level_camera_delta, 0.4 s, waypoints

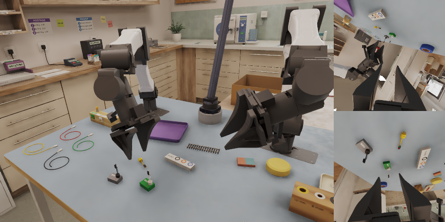R -103 336 501, 33 88 -33, 69 2 73, 48. L 124 273 435, -93 37 6, 6 29 -95, 36. Camera 424, -2 40 92, 100 6 0

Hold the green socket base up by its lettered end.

R510569477500501497500 L500500500500500500500
